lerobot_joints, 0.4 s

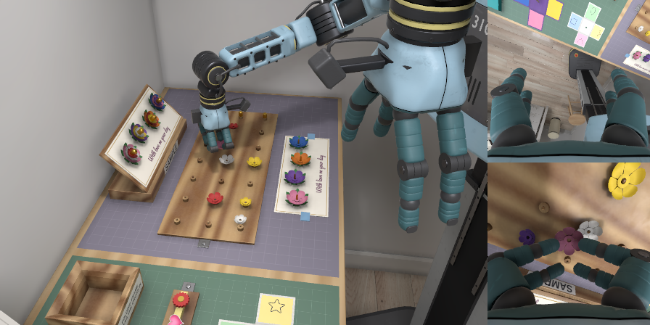R joints 12 54 -25 91 -126 82 98, 430 -395 32, 1 -1 -100, -13 99 -1, 21, tips 19 -18 109, 19 19 109, -19 14 107, -19 -14 107. L joints 140 63 -105 124 -54 103 -28, 330 220 441, 0 0 -100, 0 -100 0, 112, tips 19 66 131, 19 -66 131, -19 -66 131, -19 66 131. Torso joints 787. Base. Camera 534 523 715, -15 -77 -62, -98 20 -2
{"right_j1.pos": 12.3, "right_j2.pos": 54.3, "right_j3.pos": -25.0, "right_j4.pos": 91.4, "right_j5.pos": -125.9, "right_j6.pos": 82.2, "right_j7.pos": 98.3, "right_grip.pos": 18, "right_thumb_x.pos": 18.6, "right_thumb_y.pos": -17.9, "right_thumb_z.pos": 108.7, "right_index_x.pos": 18.6, "right_index_y.pos": 18.9, "right_index_z.pos": 109.0, "right_middle_x.pos": -18.6, "right_middle_y.pos": 13.7, "right_middle_z.pos": 106.9, "right_ring_x.pos": -18.6, "right_ring_y.pos": -13.8, "right_ring_z.pos": 107.0, "left_j1.pos": 140.2, "left_j2.pos": 63.3, "left_j3.pos": -104.5, "left_j4.pos": 124.3, "left_j5.pos": -54.3, "left_j6.pos": 102.8, "left_j7.pos": -27.8, "left_grip.pos": 100, "left_thumb_x.pos": 18.6, "left_thumb_y.pos": 66.1, "left_thumb_z.pos": 131.0, "left_index_x.pos": 18.6, "left_index_y.pos": -66.1, "left_index_z.pos": 131.0, "left_middle_x.pos": -18.6, "left_middle_y.pos": -66.1, "left_middle_z.pos": 131.0, "left_ring_x.pos": -18.6, "left_ring_y.pos": 66.1, "left_ring_z.pos": 131.0, "t1.pos": 787.2, "forward.pos": 0.0, "left.pos": 0.0, "turn_left.pos": 0.0}

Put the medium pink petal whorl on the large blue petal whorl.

{"right_j1.pos": -23.0, "right_j2.pos": 76.0, "right_j3.pos": -10.4, "right_j4.pos": 112.6, "right_j5.pos": -117.5, "right_j6.pos": 65.2, "right_j7.pos": 108.7, "right_grip.pos": 5, "right_thumb_x.pos": 18.6, "right_thumb_y.pos": -15.7, "right_thumb_z.pos": 107.6, "right_index_x.pos": 18.6, "right_index_y.pos": 14.0, "right_index_z.pos": 106.3, "right_middle_x.pos": -18.6, "right_middle_y.pos": 13.5, "right_middle_z.pos": 106.8, "right_ring_x.pos": -18.6, "right_ring_y.pos": -13.5, "right_ring_z.pos": 106.8, "left_j1.pos": 140.0, "left_j2.pos": 63.2, "left_j3.pos": -104.6, "left_j4.pos": 124.2, "left_j5.pos": -54.5, "left_j6.pos": 102.7, "left_j7.pos": -27.9, "left_grip.pos": 100, "left_thumb_x.pos": 18.6, "left_thumb_y.pos": 66.1, "left_thumb_z.pos": 131.0, "left_index_x.pos": 18.6, "left_index_y.pos": -66.1, "left_index_z.pos": 131.0, "left_middle_x.pos": -18.6, "left_middle_y.pos": -66.1, "left_middle_z.pos": 131.0, "left_ring_x.pos": -18.6, "left_ring_y.pos": 66.1, "left_ring_z.pos": 131.0, "t1.pos": 787.5, "forward.pos": -0.2, "left.pos": 0.1, "turn_left.pos": 0.0}
